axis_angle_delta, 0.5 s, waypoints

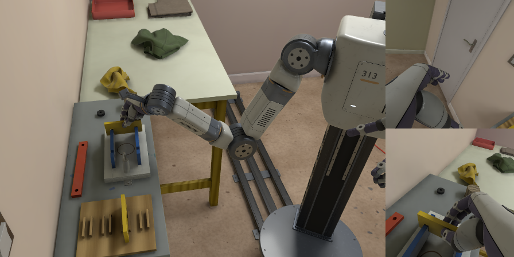R 265 -713 89, 24 -42 -87, -78 -62 9, 4, tips 17 39 123, 22 60 124, 5 58 122, -10 40 66, -21 39 60. L 434 -48 358, 36 -75 -56, -91 -42 -3, 96, tips 15 12 123, 21 -106 124, 4 -106 125, -13 -107 122, -28 -104 102. Base. Camera 999 -171 811, -71 -29 -64, -38 92 1

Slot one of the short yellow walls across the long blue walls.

right position: 0.1 -0.1 -0.2; rotation: -0.95 0.29 -0.09 0.2; gripper: 0.0; thumb: 0.2 1.7 -0.7; index: -0.1 -1.0 -0.4; middle: 0.0 -0.7 -0.3; little: 0.1 0.0 0.0
left position: 0.0 0.0 0.0
base: 0.0 0.0 0.0
